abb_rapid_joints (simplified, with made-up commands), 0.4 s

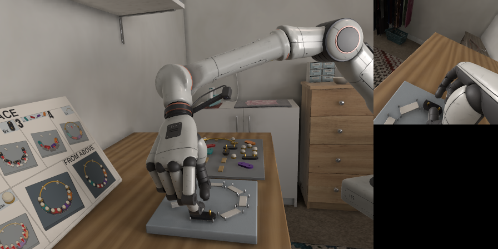R joints 3 38 67 15 88 -100, 705 129 48, -20 11 -97, 44 90 1, 13, tips 24 42 155, 25 91 157, 9 61 98, -14 58 85, -31 57 78. Torso joints 343. Base. Camera 812 626 334, -17 -96 -22, -98 18 -6
MoveAbsJ [2.5,38.4,67.3,15.5,87.7,-99.7], v10, fine, tool0;
g_MoveTo 12.5;
Set_thumb [24.5,42.2,154.7];
Set_index [24.5,90.7,156.7];
Set_middle [8.9,61.3,97.8];
Set_ring [-14.4,57.9,85.0];
Set_little [-30.9,57.2,77.5];
Set_torso [342.8];
Set_base [0.0,0.0,0.0];

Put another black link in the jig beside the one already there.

MoveAbsJ [9.0,36.6,66.5,11.4,93.2,-106.8], v300, fine, tool0;
g_MoveTo 13.2;
Set_thumb [24.6,42.2,154.8];
Set_index [24.4,91.0,156.6];
Set_middle [8.9,61.9,104.0];
Set_ring [-13.9,57.1,93.3];
Set_little [-30.1,56.0,83.5];
Set_base [0.0,-0.2,0.0];
